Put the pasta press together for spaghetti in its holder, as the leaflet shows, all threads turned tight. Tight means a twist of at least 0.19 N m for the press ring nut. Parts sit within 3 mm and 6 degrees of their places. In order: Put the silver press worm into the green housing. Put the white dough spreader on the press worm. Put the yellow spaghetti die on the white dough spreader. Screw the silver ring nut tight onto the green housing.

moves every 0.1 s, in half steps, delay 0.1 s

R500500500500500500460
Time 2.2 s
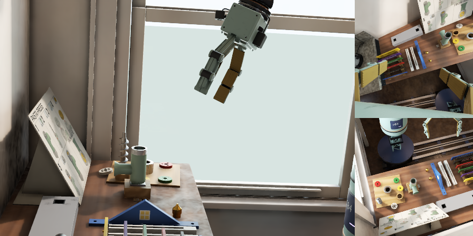C514 R526576625461591484532529590176e644425673

R495504512501502501460
R487512529501502501460
R473522554506506503460
R461532578509510505460
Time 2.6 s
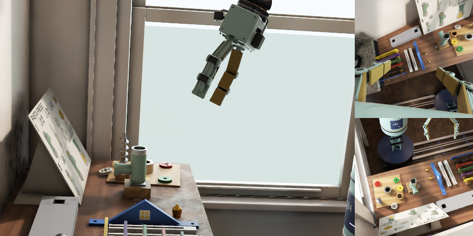C514 R524578631460591486534528590143e642426674

R455536591513512506460
R452538597515514508460
R455534591516514509460
R461530581516514509460
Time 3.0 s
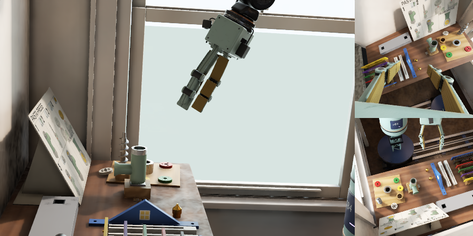C514 R514586649456590497540523589086e633428674

R467524575515514508464
R466524570515514508500
R465522568515512508500
R466522567516512509500
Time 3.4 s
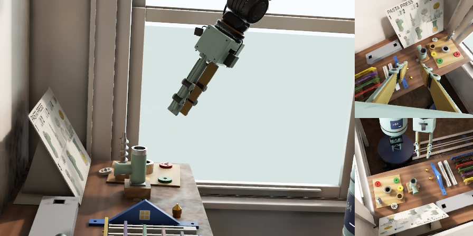C514 R507592664452587508546518587050e625430675

R464522570516514509500
R462524571516516509500
R460526577516516509500
R457530586519516512500
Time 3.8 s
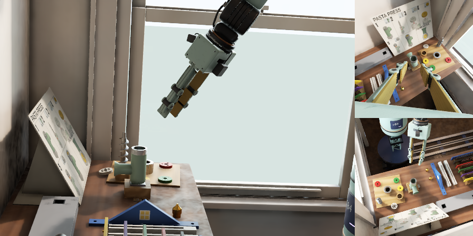C514 R500598679449584520553512584050e615434675

R452534594520518513500
R449536597520520513500
R451536596520520513500
R452536597520518513500
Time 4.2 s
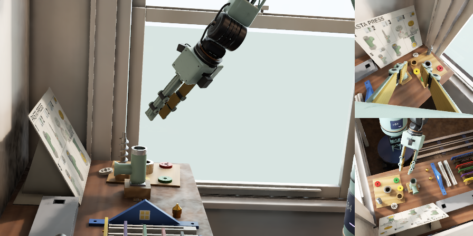C514 R490606699447577536563507577050e599441676

R452536597520516510500
R451536599520516510500
R451536596519516512500
R452538597519516512500
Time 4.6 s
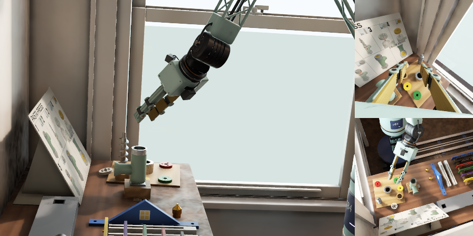C514 R480613719447568551571502571050e581452680

R452538594516514512500
R453540590513512509500
R458540578512510508500
R469536555509506505500
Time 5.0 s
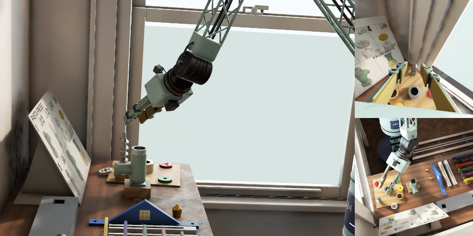C514 R471622737449561561577500564050e566464686

R477530531
R489516515
R496506504503500503500
hold
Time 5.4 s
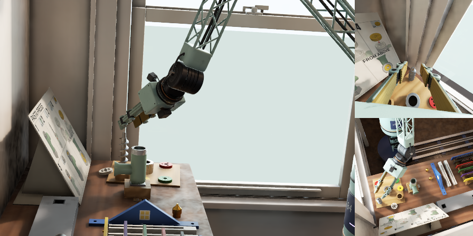C514 R468626742449559563577500563050e561469688

hold
R493508507
R488518513500500500479
R481530521
